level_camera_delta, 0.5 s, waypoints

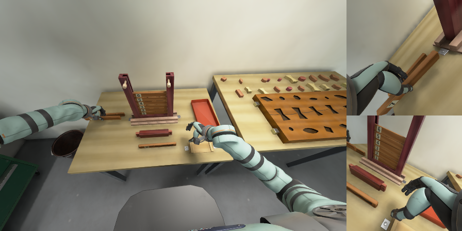R 88 507 265, -39 92 -3, -8 0 100, 49, tips 13 8 104, 18 70 106, 3 70 106. L -406 557 397, 0 100 -3, 1 -3 -100, 7, tips 13 -30 105, 19 -50 104, 3 -50 102. Base. Camera 1344, 1 80 60, 100 -2 0

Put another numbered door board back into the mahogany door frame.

R500500500500500500499t500500500i500500500m500500500 L603331460497499500493t500489496i499505498m500504498 B500500500
